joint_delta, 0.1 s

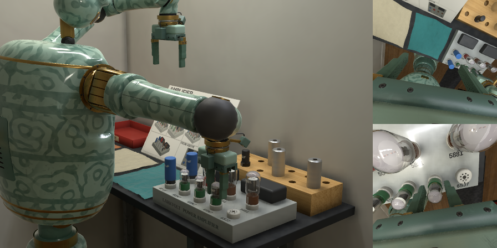R joints 78 83 -89 134 103 -94 82, 327 -340 104, 1 0 -100, -1 -100 0, 40. L joints 135 15 -99 85 164 -116 116, 443 34 414, 0 0 -100, 14 -99 0, 110. Torso joints 319. Base. Camera -570 -1339 624, 60 76 -24, 78 -62 0

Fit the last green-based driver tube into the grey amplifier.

R503501502499508496499508 L499500500500499500499500 B500500500
